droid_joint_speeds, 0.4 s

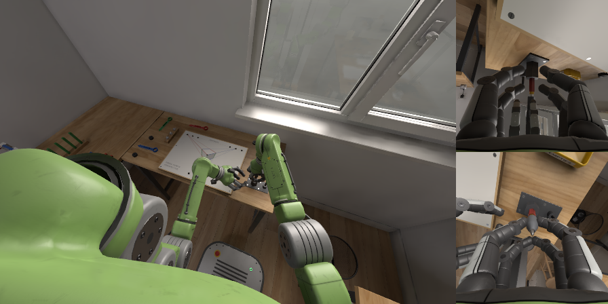R joints -29 -8 79 26 139 120 -124, 482 22 119, 0 0 -100, 38 -93 0, 11, tips 19 -13 146, 18 14 146, -18 5 145, -18 -5 145. L joints 9 -19 20 100 72 -101 -126, 459 93 76, 36 -61 -71, 86 51 0, 24, tips 18 20 146, 18 -20 146, -18 -20 146, -18 20 146. Torso joints 770. Base. Camera 101 28 808, 55 21 -81, 36 -93 0

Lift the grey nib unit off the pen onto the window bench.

[0.02, -0.02, 0.12, -0.16, 0.05, -0.08, -0.36, 1.00, 0.000, 0.000, 0.000, 0.000, 0.000, 0.000, 0.000, 0.000, 0.000, 0.000, 0.000, 0.000, 0.00, 0.02, -0.05, 0.03, 0.00, -0.01, 0.01, 0.81, 0.000, 0.000, 0.000, 0.000, 0.000, 0.000, 0.000, 0.000, 0.000, 0.000, 0.000, 0.000, 0.000, 0.000, 0.000, 0.000]
